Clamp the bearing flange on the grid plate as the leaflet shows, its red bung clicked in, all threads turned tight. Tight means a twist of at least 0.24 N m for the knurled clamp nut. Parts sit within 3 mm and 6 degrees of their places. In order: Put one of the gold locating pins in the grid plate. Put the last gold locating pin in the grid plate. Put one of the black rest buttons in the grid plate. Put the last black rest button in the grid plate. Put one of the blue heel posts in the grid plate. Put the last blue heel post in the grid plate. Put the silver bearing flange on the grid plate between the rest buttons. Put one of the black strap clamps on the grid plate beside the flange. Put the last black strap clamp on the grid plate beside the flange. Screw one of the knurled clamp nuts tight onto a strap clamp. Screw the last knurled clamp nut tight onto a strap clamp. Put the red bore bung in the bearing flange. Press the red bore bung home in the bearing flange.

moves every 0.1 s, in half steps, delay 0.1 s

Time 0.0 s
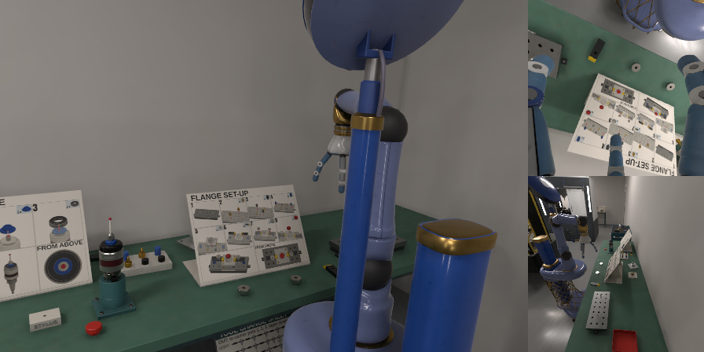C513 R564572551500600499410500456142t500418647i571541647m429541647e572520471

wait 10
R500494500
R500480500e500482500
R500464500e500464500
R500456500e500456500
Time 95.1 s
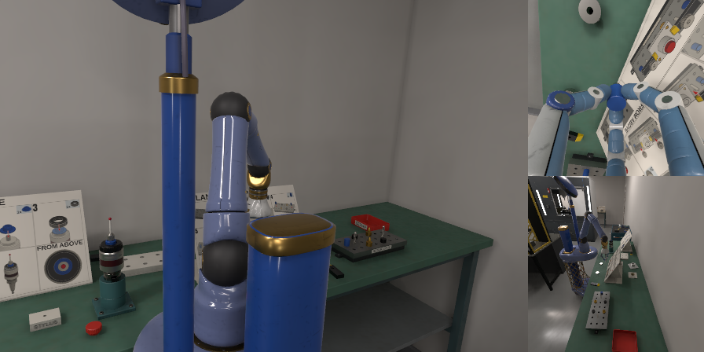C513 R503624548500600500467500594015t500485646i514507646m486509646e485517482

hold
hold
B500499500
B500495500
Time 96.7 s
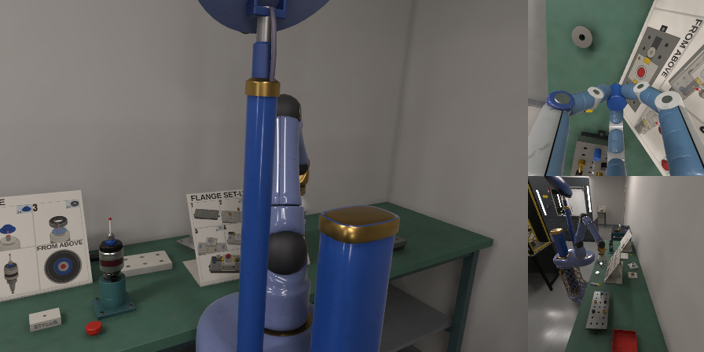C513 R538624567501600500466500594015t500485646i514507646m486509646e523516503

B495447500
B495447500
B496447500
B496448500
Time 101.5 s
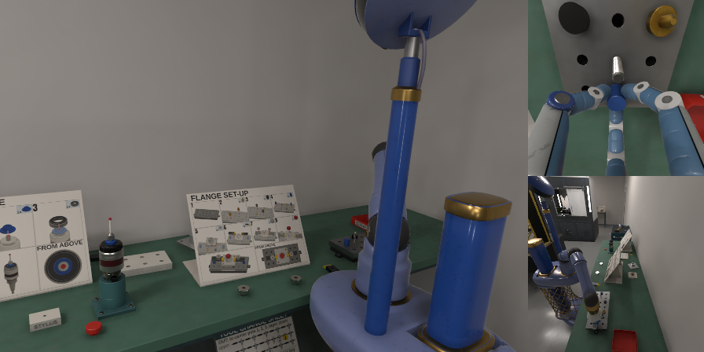C513 R638643641498600500492500600015t500485646i514508646m486509646e605552572

hold
Rt500510495i486493492m513493493
Rt500501500i499500500m501500500
R500500500500498500500t500499500i501500500m499500500
Rt500498500i501500500m499501500
Rt500498499i501501499m499501499
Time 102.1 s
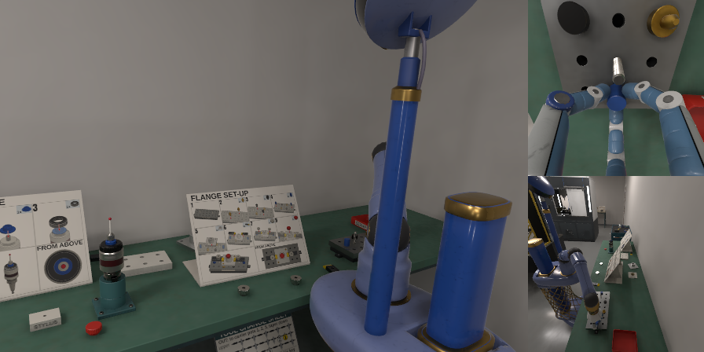C513 R638643641499600500491500600019t500483646i515509647m484509646e605552572

R500496500t500498500i502501500m498501500
R500480500t500491500i508505500m492505500
R499464497t500486501i512507500m487507501
R497456489500502500500t500482501i515509500m484509501
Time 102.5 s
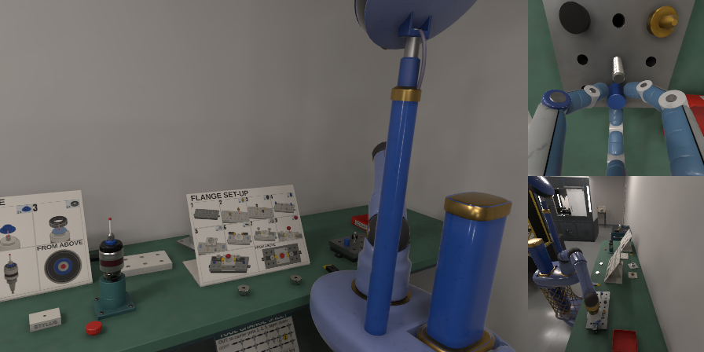C513 R638640641498600500491500600030t500477646i520511647m479512646e605550571

R493454477t500486500i513507500
R484448454i508505500
R476446433
R472458421
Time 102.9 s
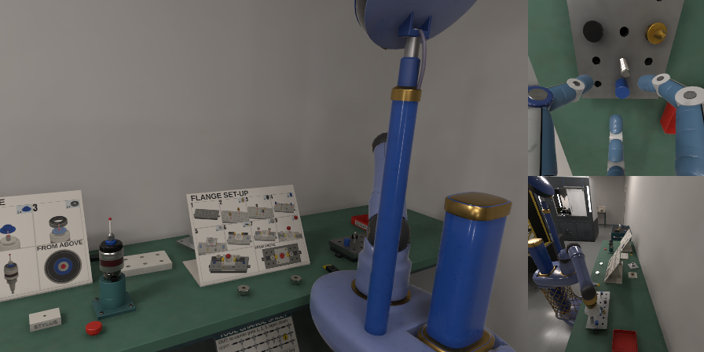C513 R636630633499600501492499600062t500461647i534519647m466520647e601537563

R473474419
R473488419
R471496418
R473500419
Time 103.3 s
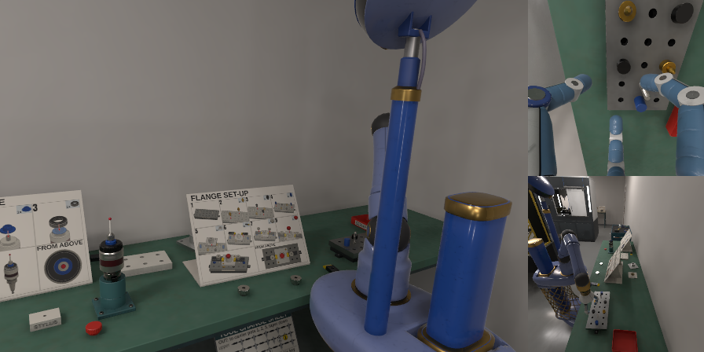C513 R630625615499600501492499600063t500460646i535520647m466520647e596524549

R475500423
R478500437
R483500456
R492500479
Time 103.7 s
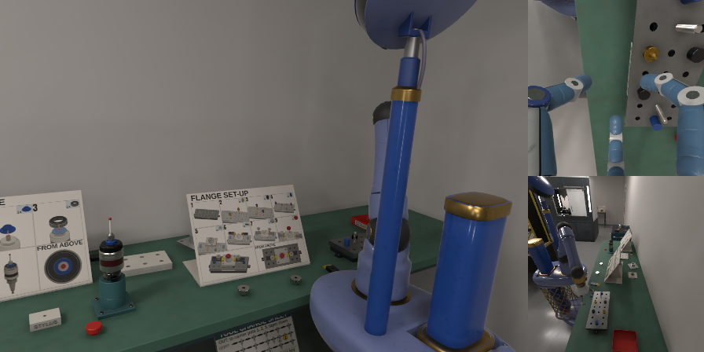C513 R624625600499600501492499600063t500460646i535520647m466520647e594517538

hold
hold
R500500500
hold
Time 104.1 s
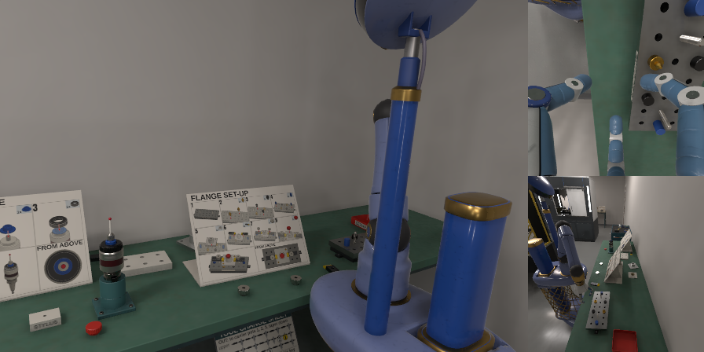C513 R624625599498600500492500600063t500460646i535520647m466520647e594517538

B501505500
B504514500
B507523500
B509532500
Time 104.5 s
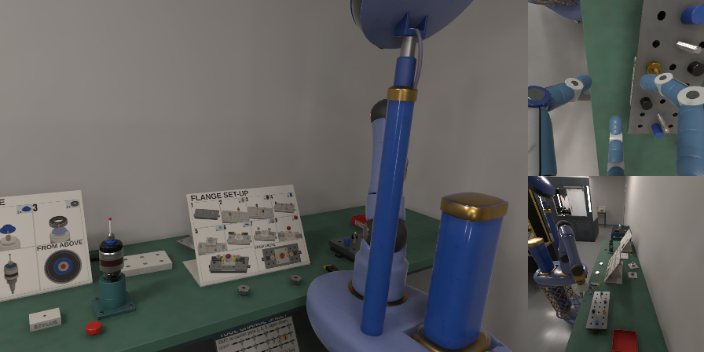C513 R618625597498600500492500600063t500460646i535520647m466520647e588517536

B510541500
B512548501
B515554501
B516559500
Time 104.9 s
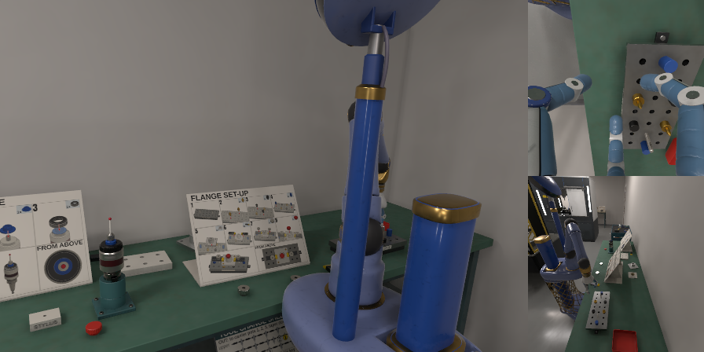C513 R598625590498600500492500600063t500460646i535520647m466520647e568517530

B516562500
B517563500
B517563500
B516561501
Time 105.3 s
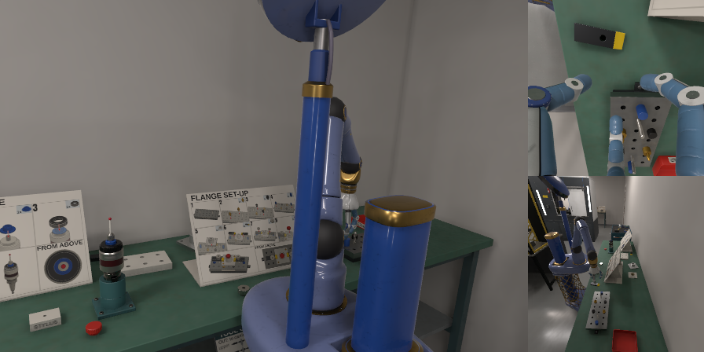C513 R571625581498600500492500600063t500460646i535520647m466520647e541517520

B516558501
B514553500
B512547500
B511540500
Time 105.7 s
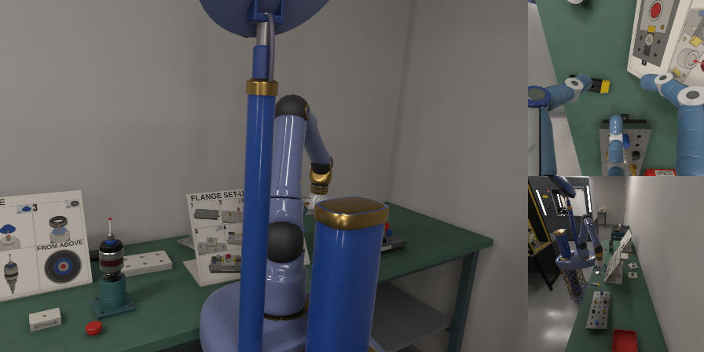C513 R547625573498600500491500600063t500460646i535520647m466520647e517517512

B509531500
B506522500
B503512500
hold
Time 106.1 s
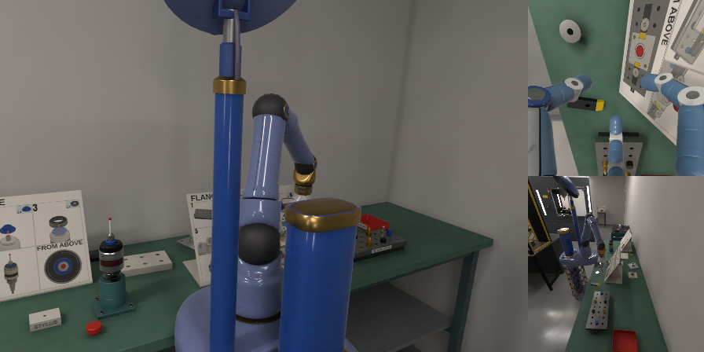C513 R537625570499600500491500600063t500460646i535520647m466520647e507517509

hold
hold
hold
hold
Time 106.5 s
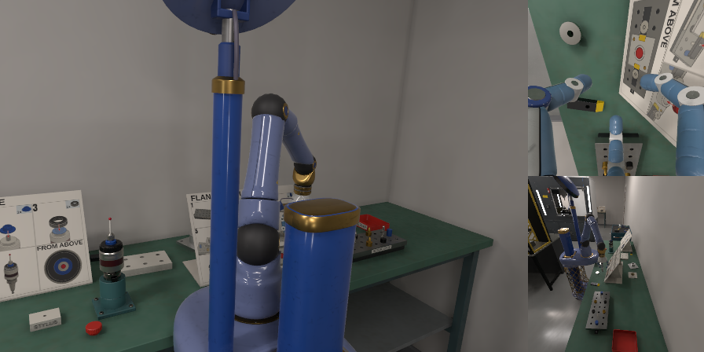C513 R537625570498600500491500600063t500460646i535520647m466520647e507517509

hold
R487480506
R472458511
R458436518500498500500
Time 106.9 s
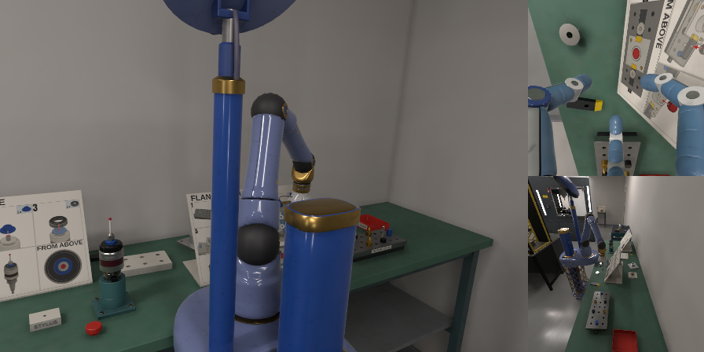C513 R534620571498600500492500600063t500460646i535520647m466520647e506516507

R449422525500496500500
R443414526
R441412526500498500500
R441414526
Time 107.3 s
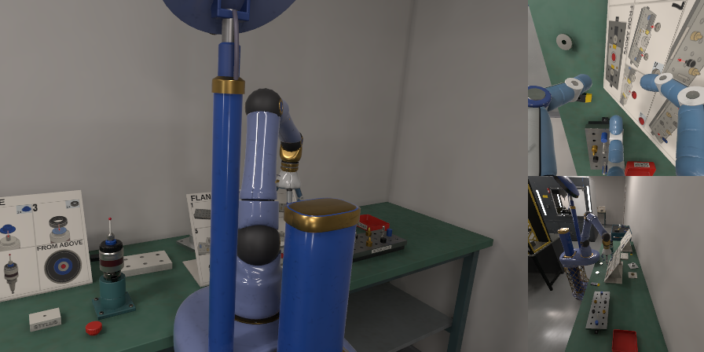C513 R522602576499600501489499599063t500460646i535520647m466520647e503513501

R438416527499496502500
R430424532
R422436538500498500500
R412454542500496500500
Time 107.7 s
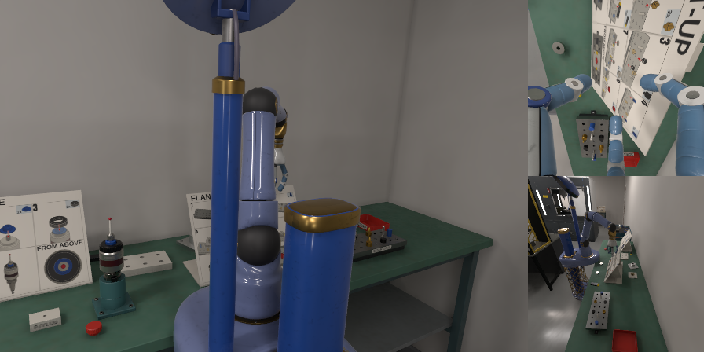C513 R507585583499600501488499599063t500460646i535520647m466520647e499514502

R404472543
R401486544500498500500
R400498546500496500500
R400512546
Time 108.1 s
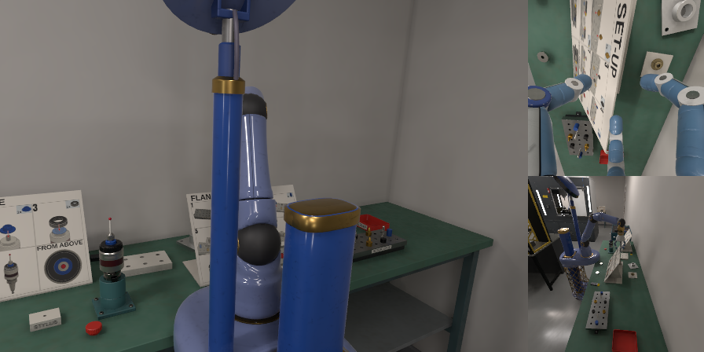C513 R486581593500600500485500599063t500460646i535520647m466520647e492519512

R404526543
R413544540502496501500
R420562537
R432578533
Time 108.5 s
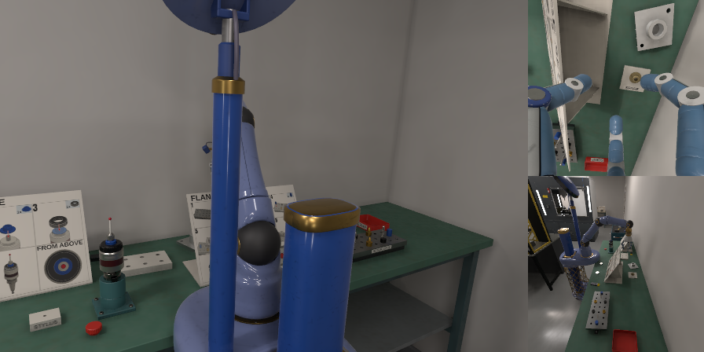C513 R466590602500600500483500599063t500460646i535520647m466520647e483529522

R442590528502498501500
R446594525502496501500
R449594525
R449594525502498501500
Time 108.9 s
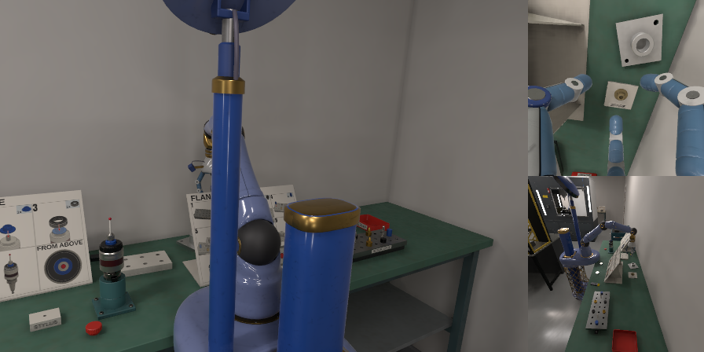C513 R454610608500600500481500598064t500460646i535520647m466520647e476539530

R452594524502496501500
R453594522
R456590522502498501500
R469570516
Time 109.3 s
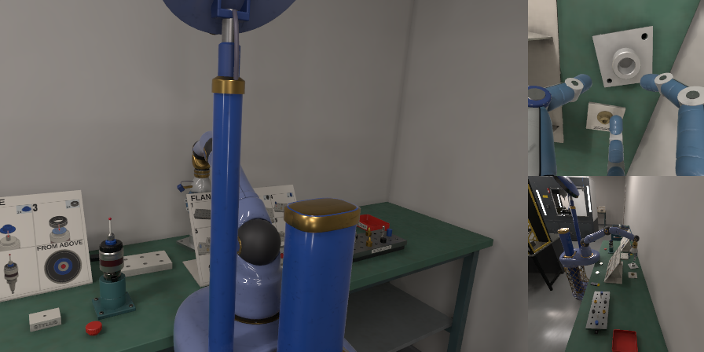C513 R443630613500600500479500598064t500460646i535520647m466520647e470553537

R485550509
R496526502
hold
R500500500500498500500
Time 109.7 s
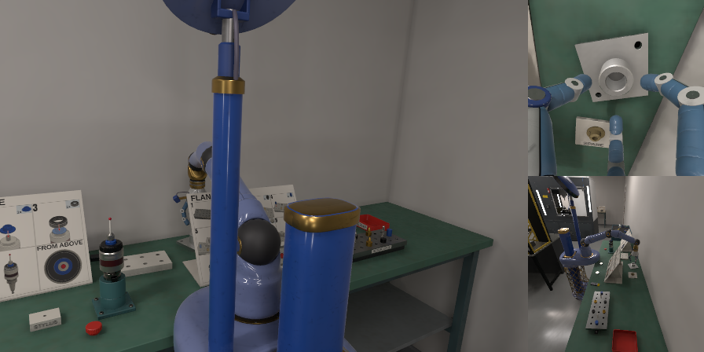C513 R441637614500600500479500598064t500460646i535520647m466520647e469557539

hold
hold
R500516500
R498534499
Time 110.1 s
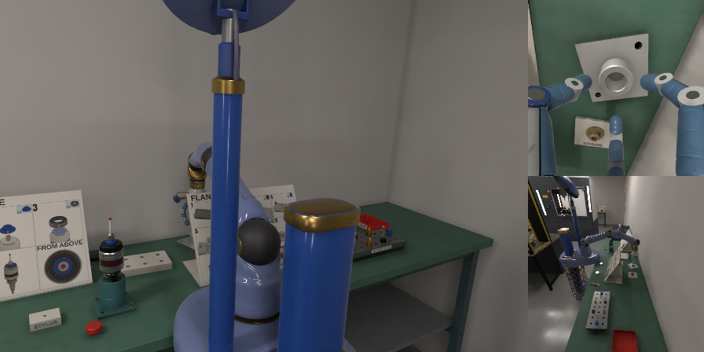C513 R441638614500600500478500598064t500460646i535520647m466520647e469558539

R498544499
R500544500
R500536500
R500526500
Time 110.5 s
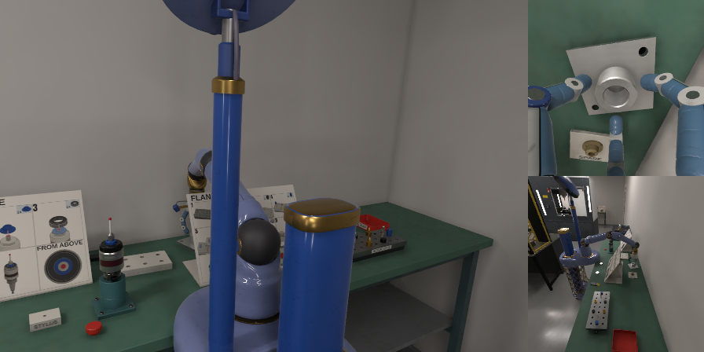C513 R441648614500600500478500598064t500460646i535520647m466520647e468562540

hold
R500504500
hold
hold
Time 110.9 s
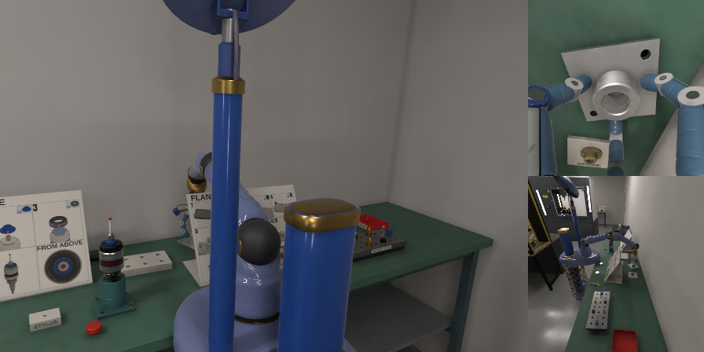C513 R441650614500600500478500598064t500460646i535520647m466520647e468563541

Rt500502500i498499500m503498500
Rt500505500i496497500m505497500
hold
Rt500505500i496497500m505497500
Rt500505500i495498500m505497500
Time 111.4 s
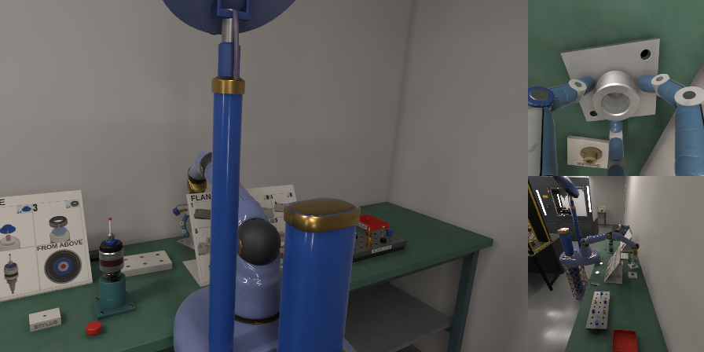C513 R441650614500600500478500598053t500466646i531517647m471517647e468563540

Rt500505500i495498500m505497500
Rt500499500i496498500m502499500
Rt500505499i493496498m507496498
Rt500518493i479487490m523487489
Rt500530487i466481480m535480478
R501496498t500532484i463478475m538478474
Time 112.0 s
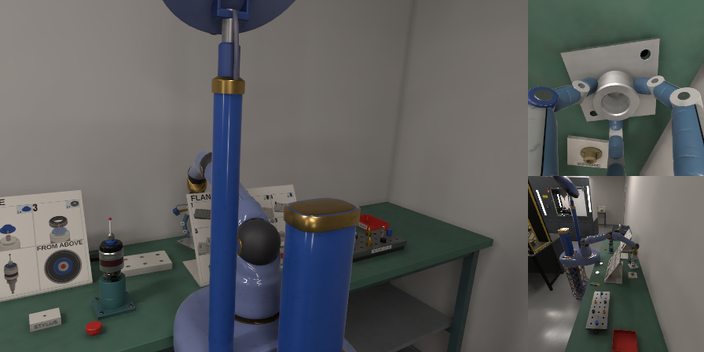C513 R441650614500600500478500598045t500469646i526515646m474515646e468563541

R500480500
R500460500
R500440500
R501428498t500530485
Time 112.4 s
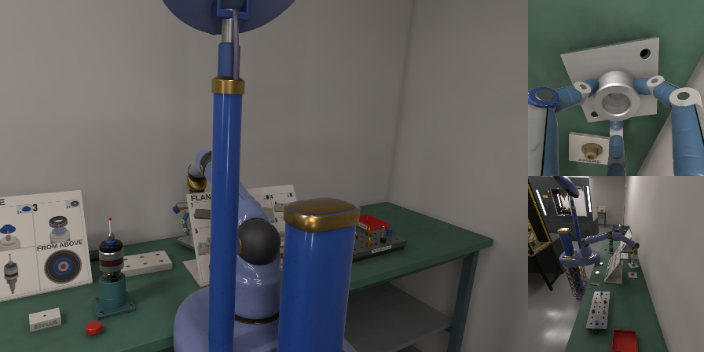C513 R441645613500600500478500598044t500470646i526515646m475515646e468560539

R501438498
R500458500
R500478500
hold
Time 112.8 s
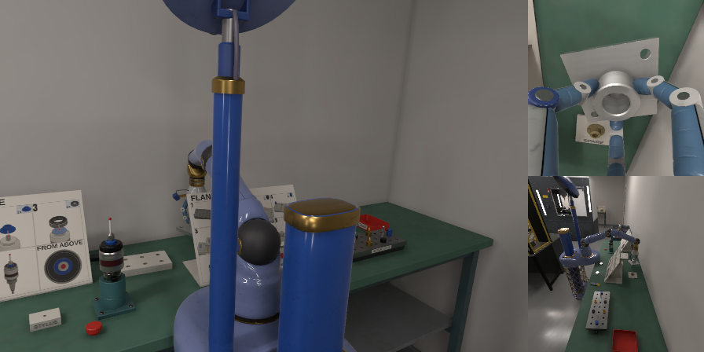C513 R440634614500600500478500598044t500470646i526515646m475515646e469556538

hold
hold
hold
B499496500
B497488500
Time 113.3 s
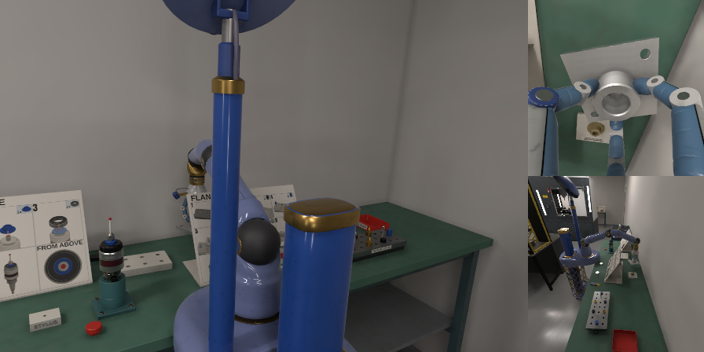C513 R441633613500600500478500598044t500470646i526515646m475515646e470556539

R504496500 B494478500
Ri463479476m536477475 B492470500
B490464500
B488459500
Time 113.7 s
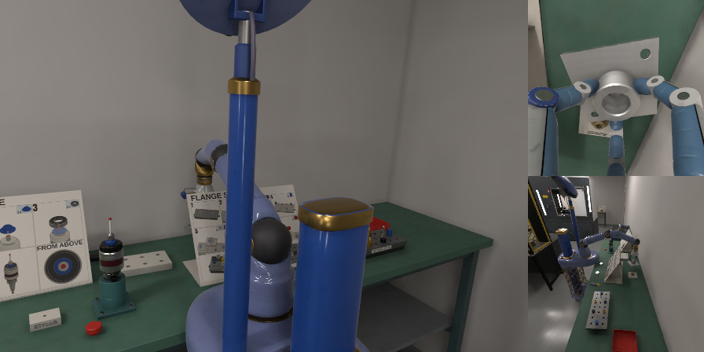C513 R451633617500600500478500598044t500470646i526515646m475515646e482556543

B487455500
B487453500
B488453499
B488455499
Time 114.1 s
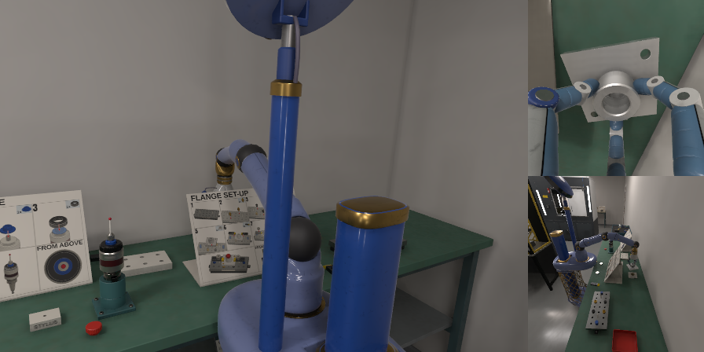C513 R471633624500600500478500598044t500470646i526515646m475515646e502556549

B488459500
B490465500
B493472500
B495480500
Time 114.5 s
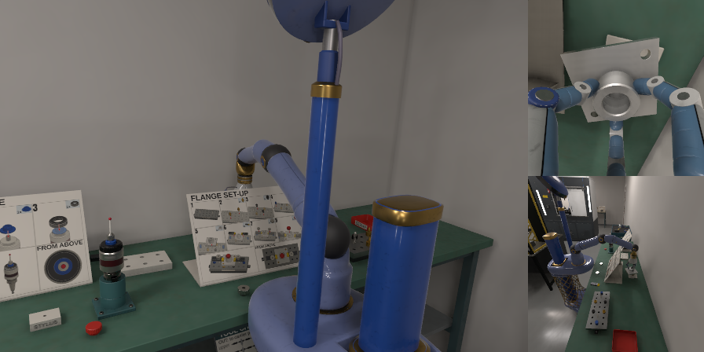C513 R488633629500600500478500598044t500470646i526515646m475515646e518556554

B497488500
hold
hold
hold
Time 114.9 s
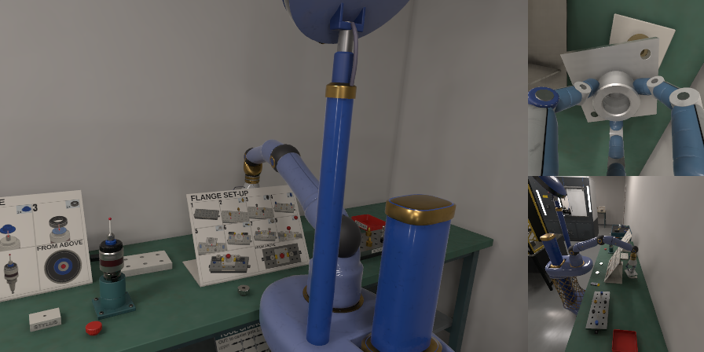C513 R492633631500600500478500598044t500470646i526515646m475515646e521556555

hold
hold
hold
R515480507500494500500
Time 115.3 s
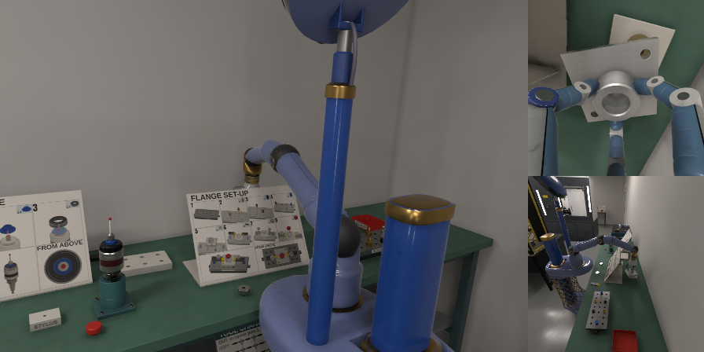C513 R492633631500600500478500598044t500470646i526515646m475515646e521556555

R534464514500488500500
R553446524500482500500
R566434530500476500500
R578434530500472500500
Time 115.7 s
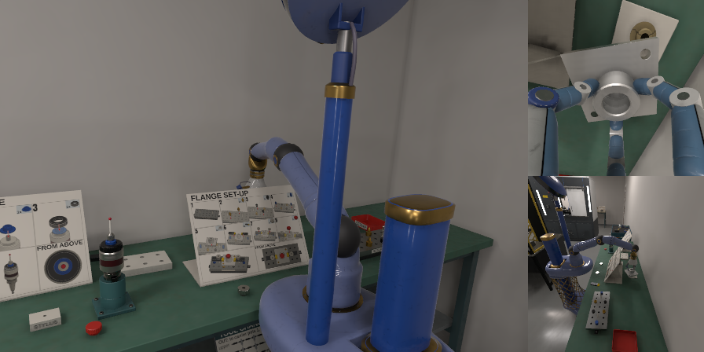C513 R501625635500600500468500595044t500470646i526515646m475515646e527556558

R586440528500472500500m536476474
R594448524500472500500
R598460517501472498500
R601472512501472498500
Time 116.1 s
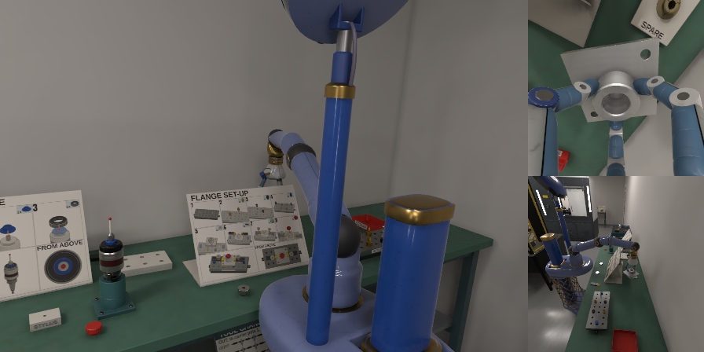C513 R520613641500600500448500585044t500470646i526515646m474515646e538555561

R605480509500472500500
R607488506500472500500
R605494498501472498500
R595510477501472498500
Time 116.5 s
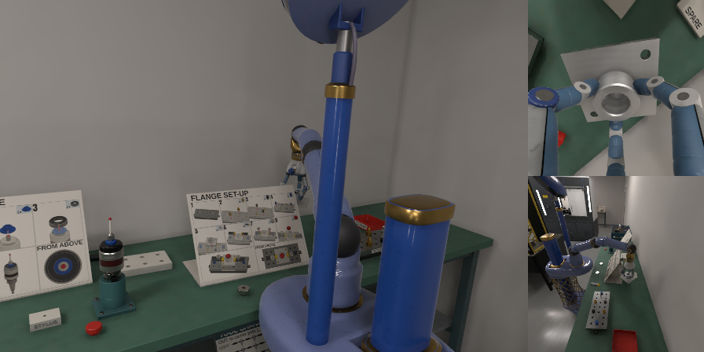C513 R543610643499600500431500572043t500470646i526515646m474515646e549551561

R588526458501472498500
R589526457501472498500
R596516464500472500500
R601510471498474499500
